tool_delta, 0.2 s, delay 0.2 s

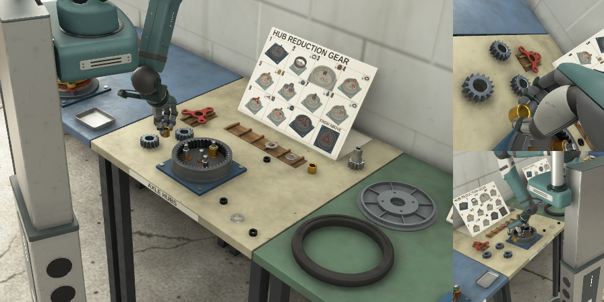R -148 986 1668, 2 100 -1, 43 0 90, 19, tips 15 29 124, 24 62 125, 7 63 125. Base. Camera 1084, 2 54 84, 100 -3 0

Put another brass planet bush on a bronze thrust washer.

R422477487501500529485t501515496i499494498m500493497
